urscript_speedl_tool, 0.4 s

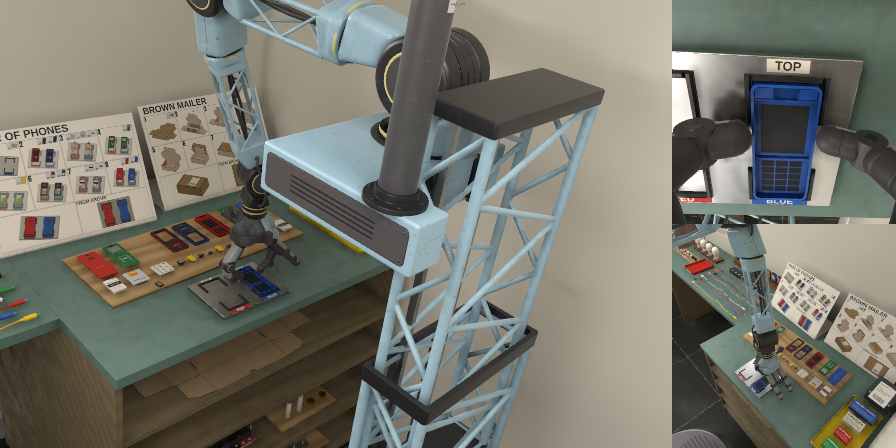R -82 1000 1486, 1 100 0, 72 -1 69, 46, tips 0 -36 158, 30 124 157, 0 34 161, -30 124 157. Camera 1022, 7 49 87, 99 -13 0

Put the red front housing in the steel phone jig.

speedl(in_tool([0.000, 0.000, -0.022, 0.00, 0.00, 0.00]), a=5)
rq_move(176)
set_thumb([0.000, 0.000, 0.000])
set_index([0.000, 0.000, 0.000])
set_middle([0.000, 0.000, 0.000])
set_ring([0.000, -0.003, 0.001])
